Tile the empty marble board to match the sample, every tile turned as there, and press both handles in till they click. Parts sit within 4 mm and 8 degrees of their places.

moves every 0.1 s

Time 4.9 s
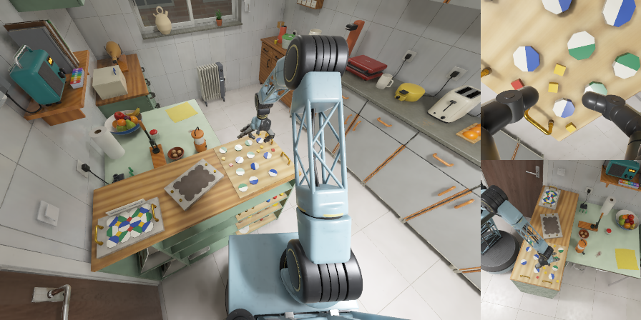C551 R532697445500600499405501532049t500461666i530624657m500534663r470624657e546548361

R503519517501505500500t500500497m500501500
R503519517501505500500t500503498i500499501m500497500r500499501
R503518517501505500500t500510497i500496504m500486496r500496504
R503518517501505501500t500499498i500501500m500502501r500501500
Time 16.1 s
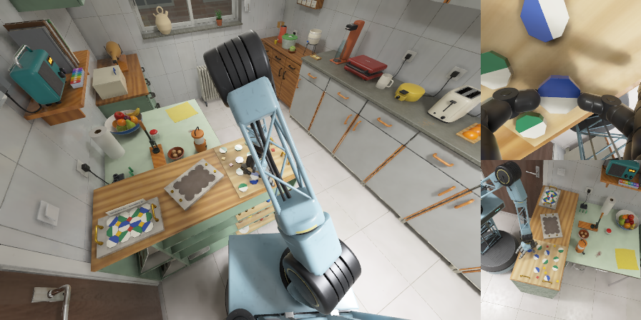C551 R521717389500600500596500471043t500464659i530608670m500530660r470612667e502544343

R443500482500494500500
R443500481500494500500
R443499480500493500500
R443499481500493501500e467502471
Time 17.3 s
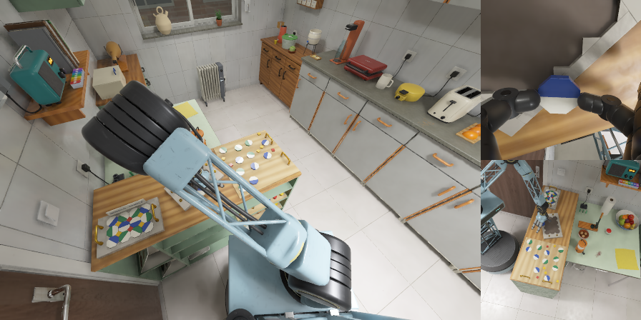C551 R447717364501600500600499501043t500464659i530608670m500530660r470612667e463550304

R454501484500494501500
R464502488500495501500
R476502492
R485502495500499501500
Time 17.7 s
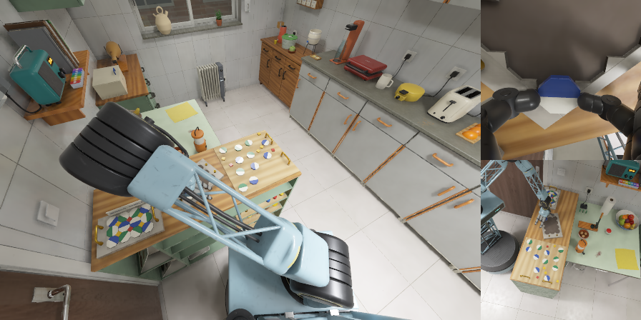C551 R433718359500600500600500506043t500464659i530608670m500530660r470612667e457554297

R493501498500499501500
hold
hold
hold
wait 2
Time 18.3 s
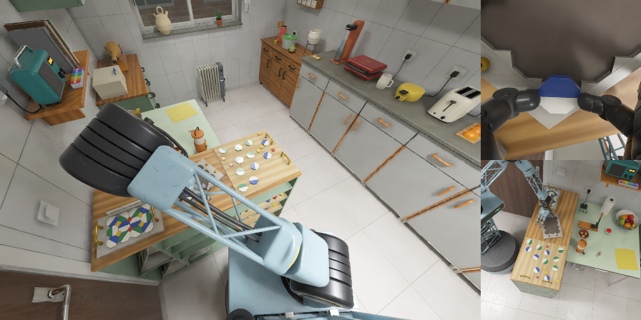C551 R432718359500600500600500507043t500464659i530608670m500530660r470612667e456554297

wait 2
R502500502
R503500503
R503501502500501500500
R501502500i500507495r500501499
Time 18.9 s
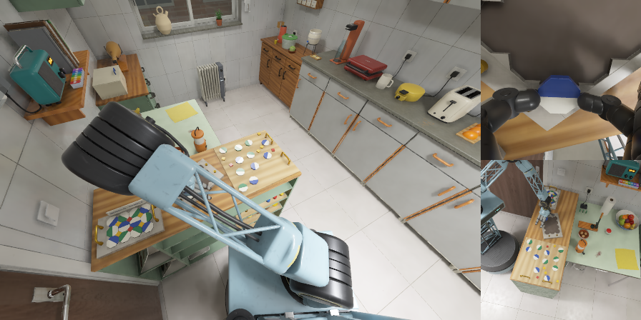C551 R432718360500600500600500506043t500464659i530608670m500530660r470612667e456554297

R500505500
R500506500i500507495
R500505500r500499500
R500503500
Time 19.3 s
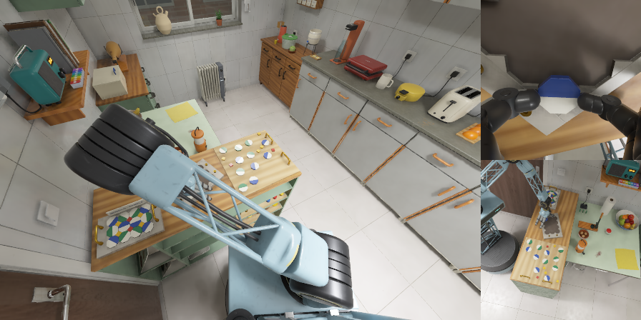C551 R432720360500600500600500506043t500464659i530613667m500530660r470613667e456556298

R501503500r500498501
R501503499
hold
R500500499t500501499m500498499
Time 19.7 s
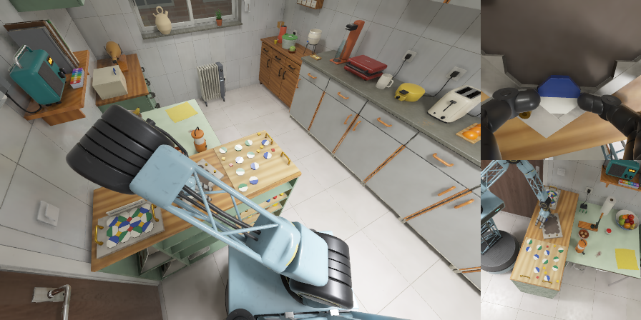C551 R432722359500600500600500506043t500464659i530614666m500530660r470611668e455556299

R500500499t500501500i500501499m500499500
Rt500500501i500501500m500501500
hold
Rt500499501i500501499m500502500
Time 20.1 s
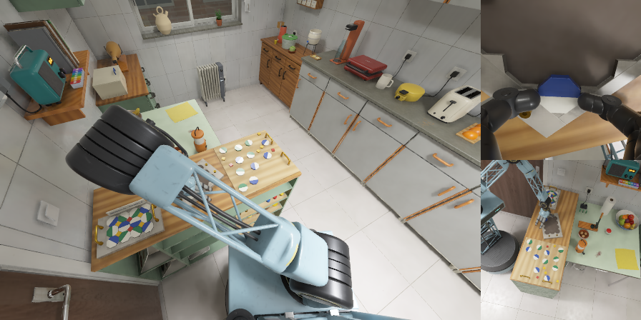C551 R432722359500600500600500506044t500463659i530613666m500530660r470611668e455556299

Rt500498502i500505496m500505501r500505496
Rt500499501i500507494r500510493
Rt500499500i500508494r500511492
hold
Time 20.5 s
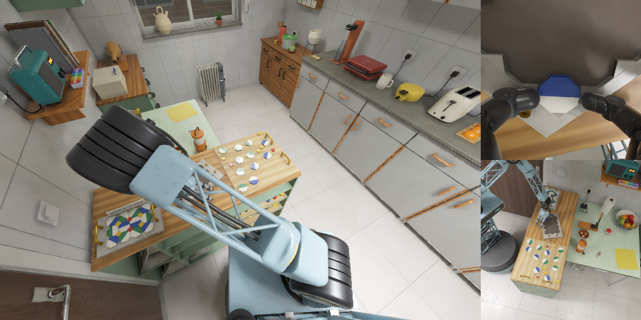C551 R432722359500600500600500506048t500463660i530621660m500535661r470620661e455556299

hold
R501495500r500501499
R502489500t500498503m500502503
R507483502500499500500t500499501i500501499r500501499e505490492
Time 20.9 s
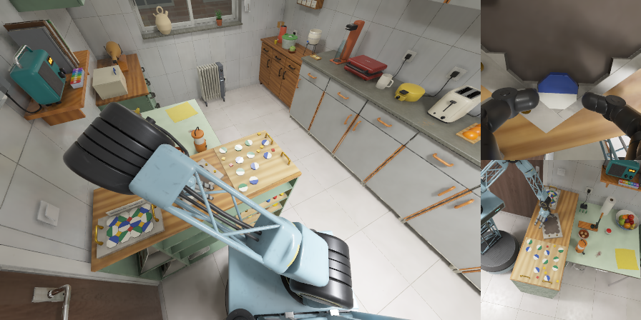C551 R433719359500600500600500506051t500461661i530622659m500536662r470622659e456555298

R515481505t500499501i500502498r500502498e509486495
R528483509500499500500r500502498e516483506
R541487512500498500500r500502498e522482515
R553493515500497499500e525484524
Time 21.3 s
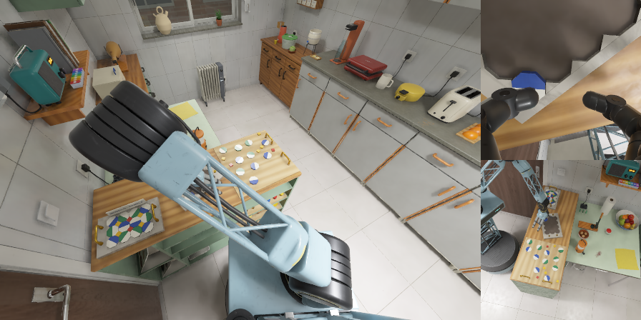C551 R447712364499600500600501509052t500461662i530624657m500537664r470624657e463547300

R559498517500497499500e527486530
R561500519500497500500e529488533
R562500518500497500500
R562499518500497500500
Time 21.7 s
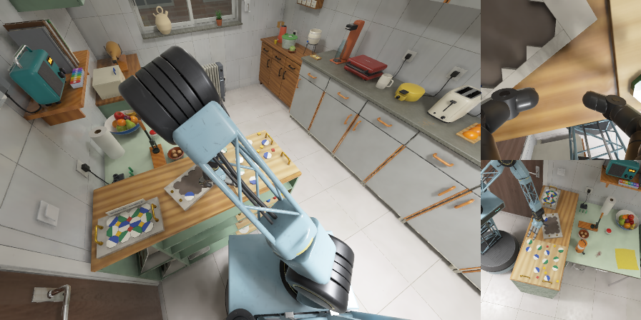C551 R473712372499600500599501514052t500461661i530624657m500537664r470624657e476541314

R562500518500497499500
R562500518500497499500
R561501517499497499500
R561506518500497500500e523505529
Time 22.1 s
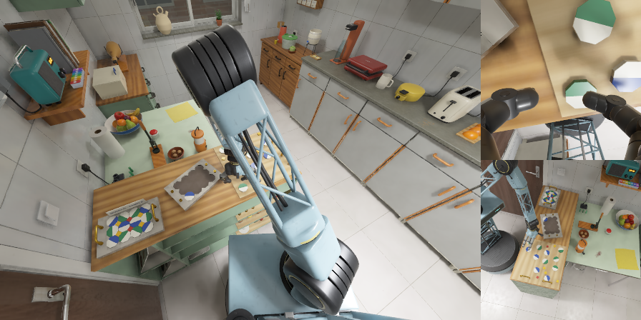C551 R500712379500600500598500519052t500461661i530624657m500537664r470624657e492538328

R560512518500498500500e511513527
R550515515500498499500e513514528
R539514512500498499500e519511527
R528511508e517507520
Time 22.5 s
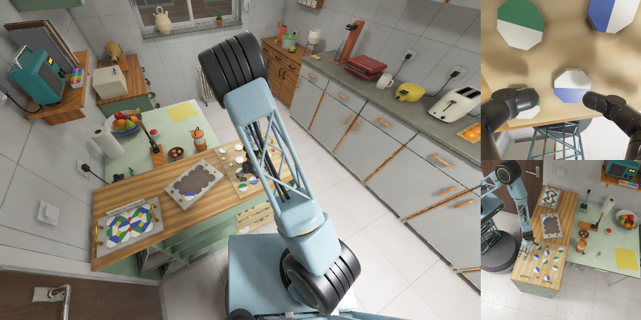C551 R520719385500600499598500522052t500461661i530624657m500537664r470624657e499544341

R517507504e511504512
R507503501e505502505
Re501500501
R500500500
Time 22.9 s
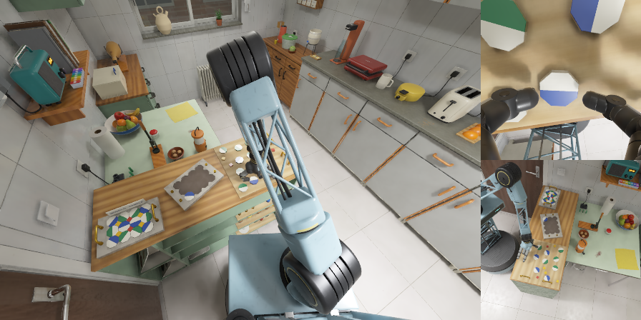C551 R523720386500600500598500522052t500461661i530624657m500537664r470624657e502545344

hold
hold
hold
R500503501
R500507501
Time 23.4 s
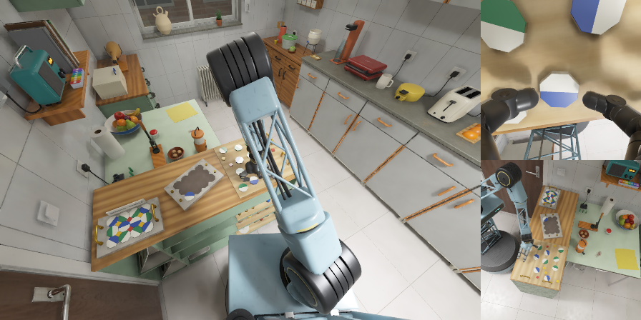C551 R523720386500600500598500522052t500461661i530624657m500537664r470624657e502545345

R500508501
R500506500
R501504500
hold
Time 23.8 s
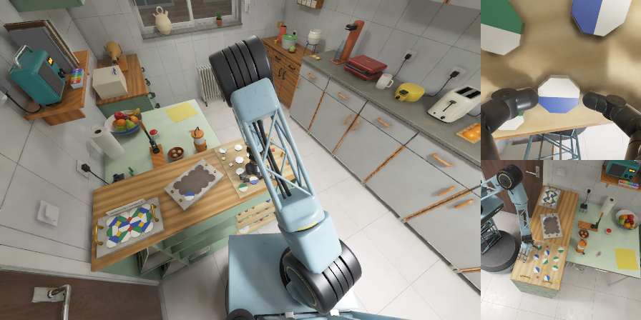C551 R523723387500600500598500522052t500461661i530624657m500537664r470624657e503547347

hold
hold
Rt500504496m500497496
Rt500505496m500495496
Rt500505497
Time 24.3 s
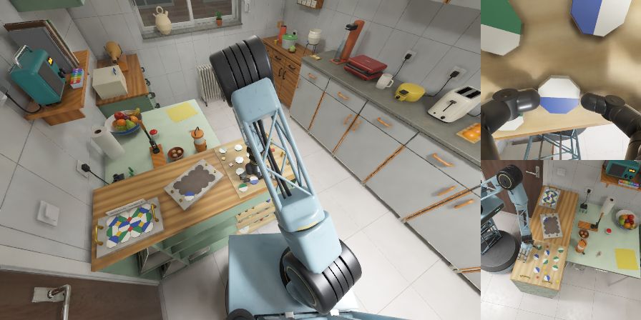C551 R523723387500600500598500522046t500464658i530624657m500533660r470624657e503547347

Rm500496499
Rm500495500
hold
Rt500498502m500498499r500500501
Rt500500501i500494505m500497498r500496504
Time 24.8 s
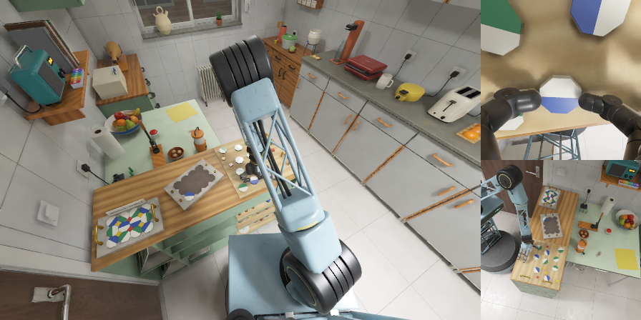C551 R523723387500600500598500522043t500465658i530624657m500531661r470624657e503547347

Ri500493506m500497498r500493506
Rt500502498i500493506r500493506
Ri500492506m500498500r500493506
Rr500493505
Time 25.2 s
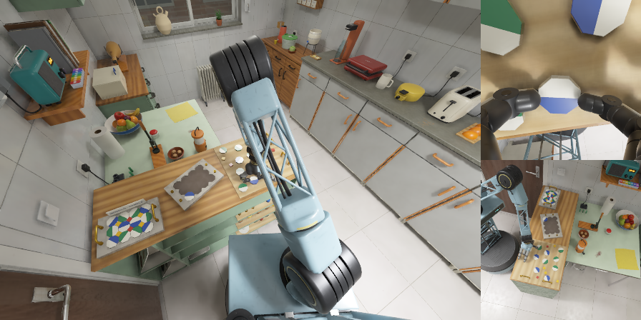C551 R523723387500600500598500522043t500464659i530618663m500530660r470618662e503547347

Rr500495503
R500498500i500495503m500497499r500499501
R500494500i500494504r500496502
R496489499500499500500i500494504r500494504
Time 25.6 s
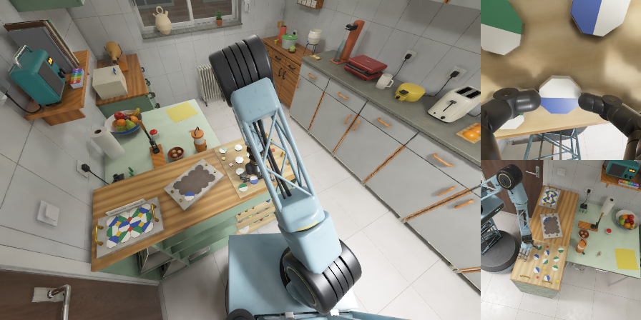C551 R523722386500600500598500522043t500464658i530610668m500531660r470614666e503546346

R489483498500496500500r500497502
R477482498500492500500r500496502
R463486497500487500500
R450491496500482500500e472498476
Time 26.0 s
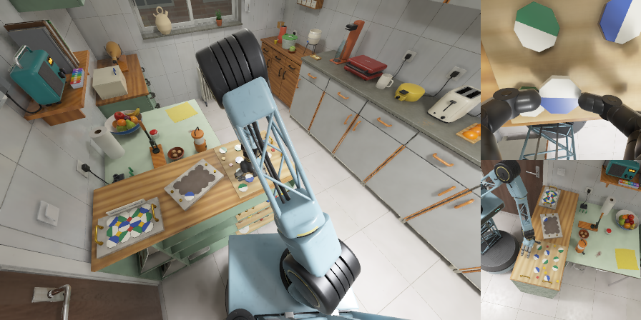C551 R513715386500600500594500533043t500464658i530607670m500531660r470607670e497542338

R441496495500478500500e468503476
R436500495500476500500
R434501495500476500500
R434500495500476500500
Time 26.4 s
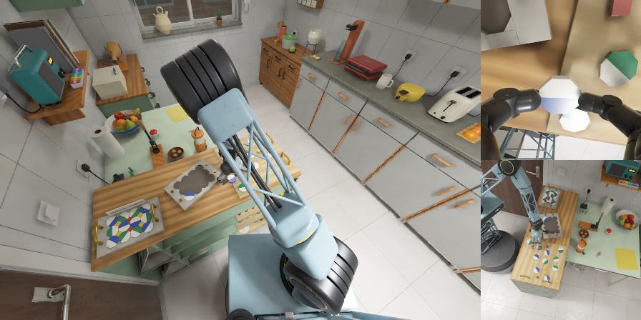C551 R487715383500600500577500564043t500464658i530606670m500531660r470606670e484544328

R434499494500476500500
R435499494500477501500
R435500495500477501500
R435500496501476501500
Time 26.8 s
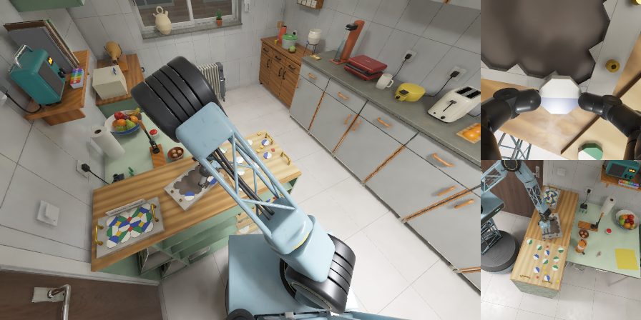C551 R458715381501600500550500587043t500464658i530606670m500531660r470606670e473548320

R435500494500476501500e477514486
R435500494500477501500e477516487
R436502495500477500500
R442504495500479501500
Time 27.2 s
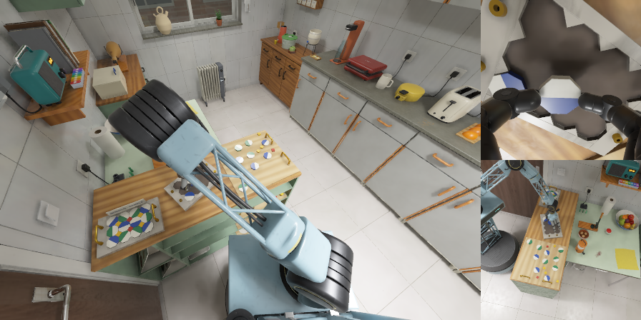C551 R429715379501600500516500599043t500464658i530606671m500531660r470606670e463556315

R453508496500482501500
R465509497501487501500
R477507499501492501500
R488504499500496501500
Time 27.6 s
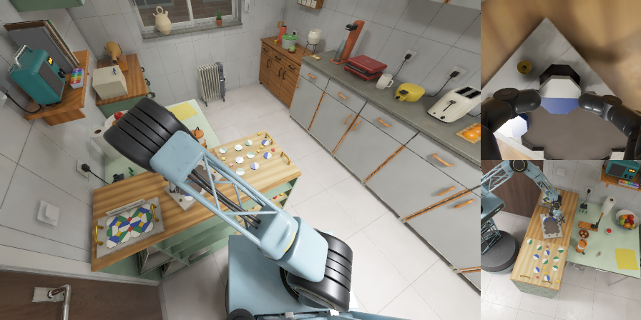C551 R413719377501600500495500600043t500464658i530606671m500531660r470606670e457563314

hold
hold
R501500500
hold
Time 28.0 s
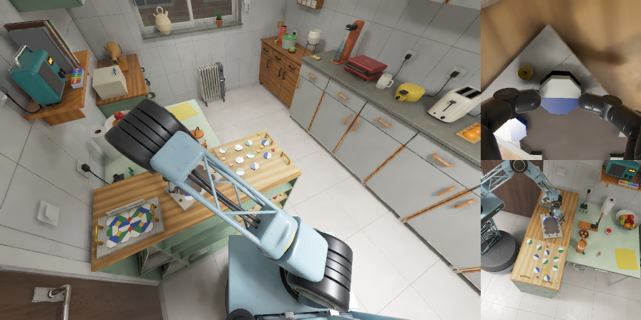C551 R412719377500600500494500600043t500464658i530606671m500531660r470606670e457563315

R500500500
R500501500
R500503500
R500503500i500501499r500502499
R500503500i500502499
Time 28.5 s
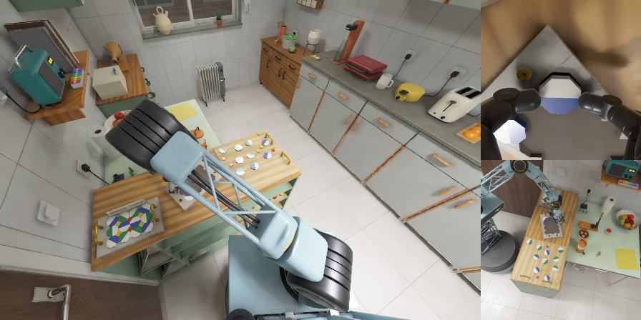C551 R412720377500600500494500600043t500464658i530606670m500531660r470606670e457564315

R500503500i500502498r500503498
R500503500i500502499
R500502500
R500502500
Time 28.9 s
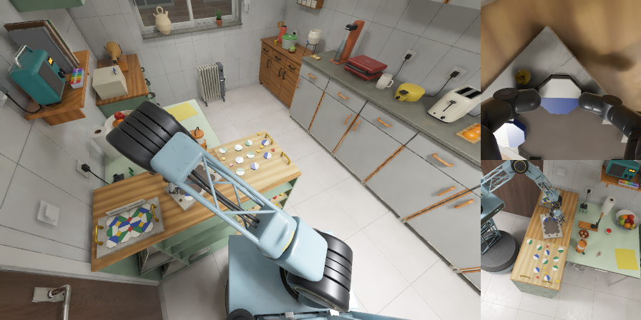C551 R412722377500600500494500600043t500464658i530609669m500531660r470609669e456565315

R499501500
Rt500501500m500499500
Rt500501500m500500501
Rt500500501m500501500
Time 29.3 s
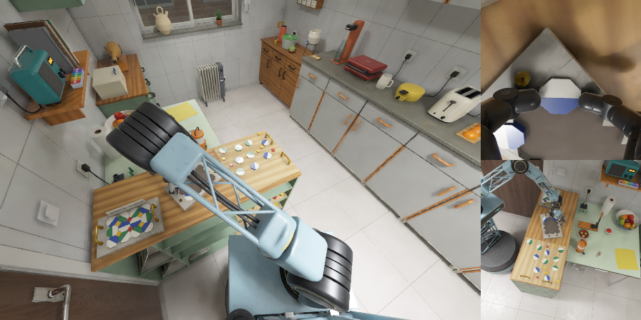C551 R411722377500600500494500600043t500464658i530609669m500531660r470609668e456566315

Rt500499501
Rt500499502m500502500
Rt500498501i500506496m500504501r500506496
Ri500510492r500510493
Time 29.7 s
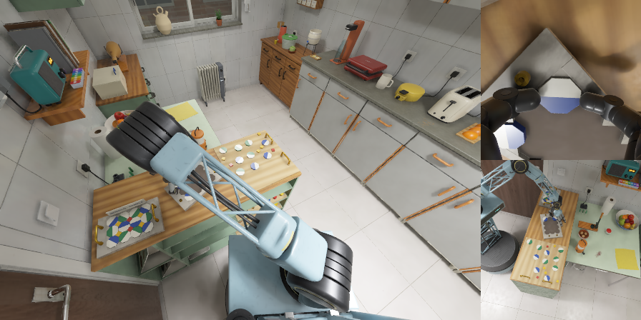C551 R411722377500600500494500600046t500463659i530611667m500533661r470611667e456566315

Rt500499500i500510493r500510493
hold
Rt500499501
hold
Rt500499500i500500499m500502500
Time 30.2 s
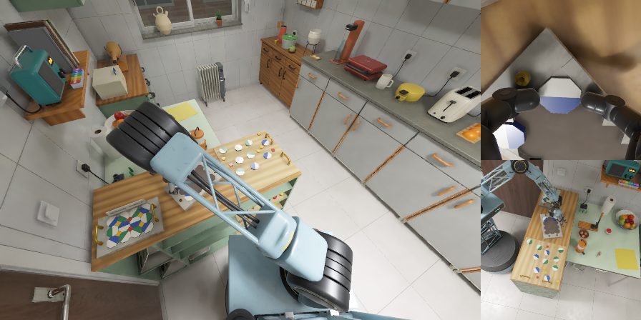C551 R411722377500600500494500600048t500463659i530620661m500534661r470619661e456565315

Ri500501499
R500498500i500500499
R500493500i500502498
R503486502t500499502m500502503r500502499
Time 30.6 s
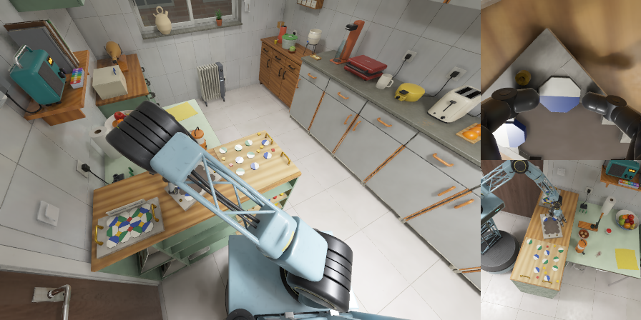C551 R411721377500600500494500600050t500462659i530616664m500536661r470619661e457565315

R509481506i500507494r500504497
R517481514t500499502r500504497
R526484522i500508493m500500501r500502498
R535490529500499500500i500508493r500503498
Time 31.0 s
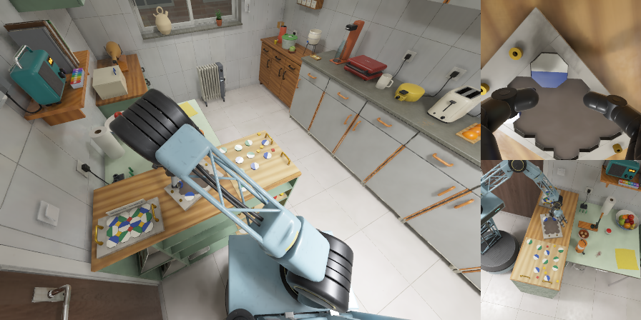C551 R418713383500600500494500600053t500461661i530619662m500538664r470623659e462559317

R541495536i500505496
R545499539500499500500i500505496r500502498e519499527
R546501540
R546500539500499499500
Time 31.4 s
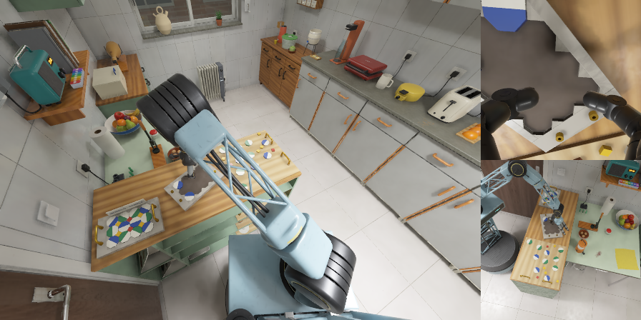C551 R437712399500600500492500600053t500461662i530624658m500537664r470625657e471557329

R547499539500498500500
R546500539
R546500539500499500500i500502498
R546500539
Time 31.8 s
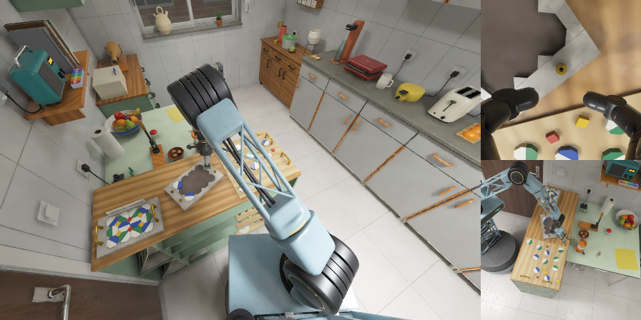C551 R454712414500600500490500599053t500461662i530623659m500537664r470625657e482558341

R546500539
R546500539500499500500e522508523
R546499539e522509523
R545503539501499500500i500503497e524512525
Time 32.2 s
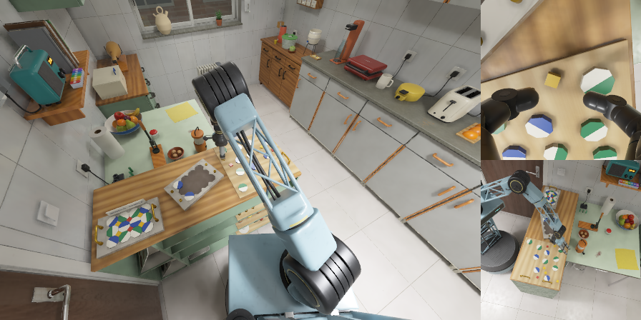C551 R476712433500600499488501599053t500461661i530623659m500537664r470625657e492562353

R546510539501499500500e525517527
R541515534e523520526
R533515528500499500500
R524512521
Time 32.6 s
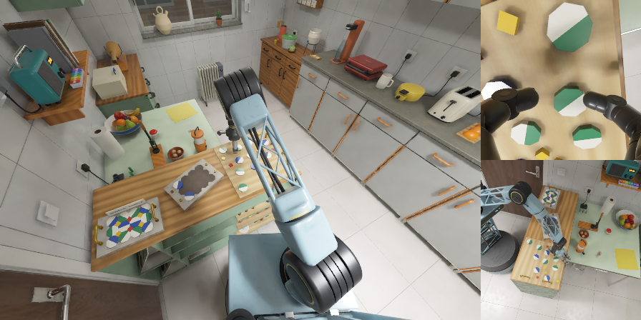C551 R494717448500600499487501599053t500461661i530622659m500537664r470625657e502570364

R516509513
R509505507
hold
hold
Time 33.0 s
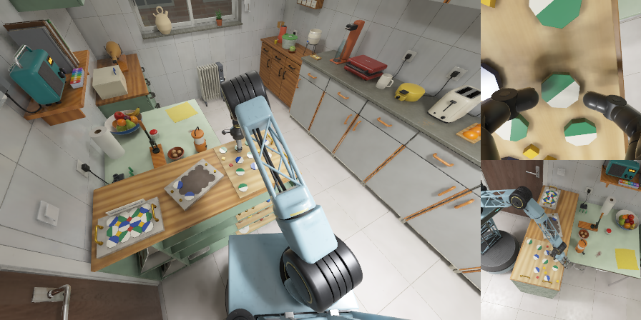C551 R498720452500600499486501599053t500461661i530622659m500537664r470625657e505573367

hold
hold
R501503501
R502507501
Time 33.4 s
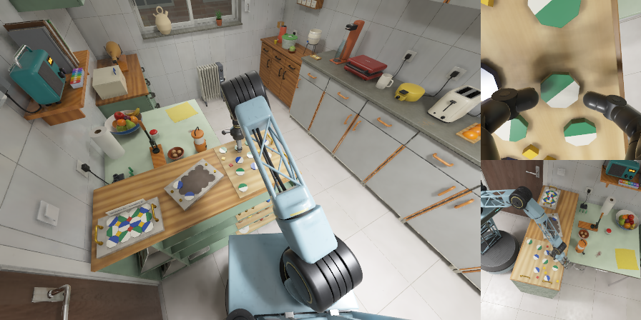C551 R499721452500600500486500599053t500461661i530622659m500537664r470625657e505573367

R501508501
R500507500
R500504500
R500502500
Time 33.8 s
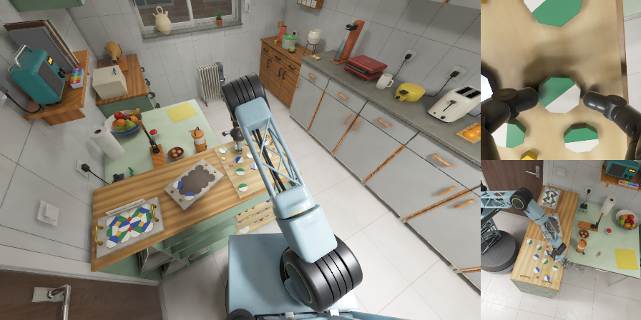C551 R499723453500600499486500599053t500461661i530622659m500537664r470625657e505575368

hold
Rt500502497i500502498m500498497
Rt500505496m500495496
Rm500495497
R501500500m500495498
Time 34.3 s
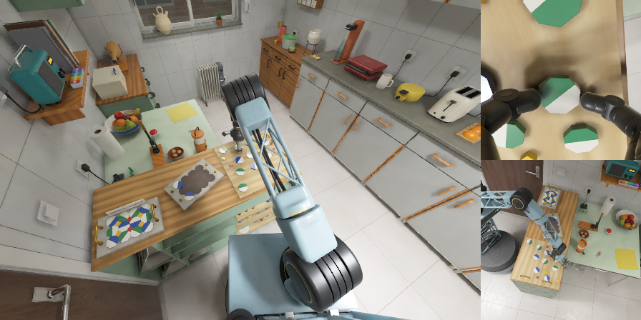C551 R499723453500600500486500599045t500465658i530621660m500533661r470625657e505575368

Rm500496500
Rm500495500
Rt500497503m500499500
Rt500500502i500501499m500497499r500495504
Ri500498501r500493506
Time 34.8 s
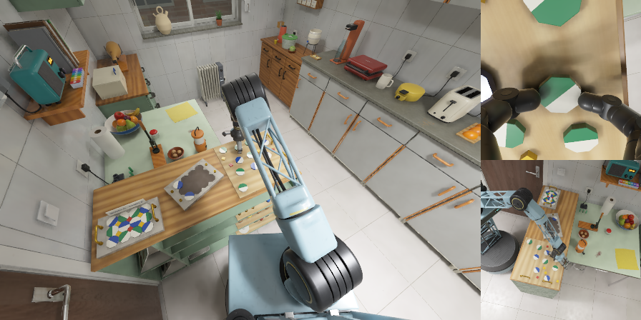C551 R499723453500600500486500599043t500464659i530621660m500530660r470624657e505575368

Rt500502499i500497503m500496499r500493506
Ri500497502r500492506
Rr500493505
Rm500497499r500494504
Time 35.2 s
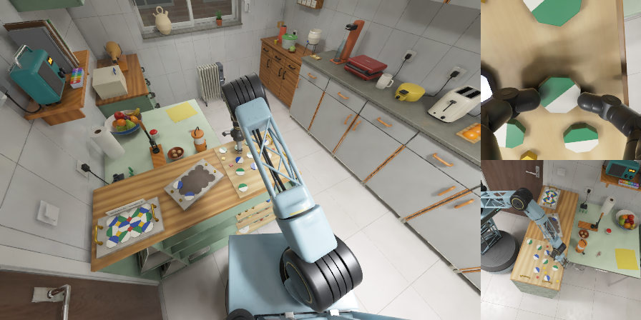C551 R499723453500600500486500599043t500464659i530616664m500530660r470616664e505575368

Rt500502498i500495503r500494504
R500496500i500493505m500496498r500495504
R499491499i500492505r500495503
R495485495501499500500i500493504r500496502
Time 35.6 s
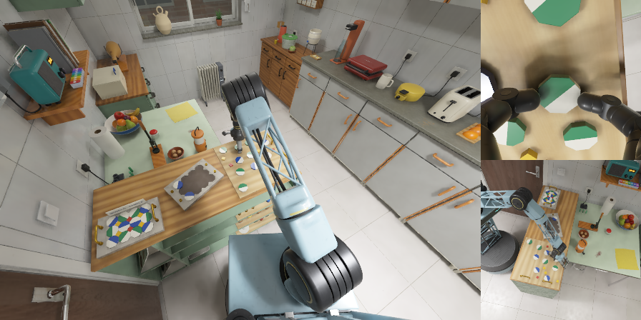C551 R499722452500600500486500599043t500463658i530610668m500530660r470609669e505574368

R489482490500497500500
R479483482500495499500
R470488475500492499500
R460493468500490500500
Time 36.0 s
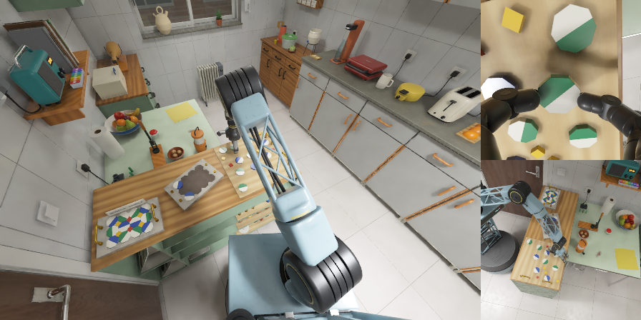C551 R490715445500600500479500598043t500463658i530606670m500530660r470606670e501566361

R456497463499489500500
R454499461499488500500
R454500461500488500500
R454500462500488500500e476492477
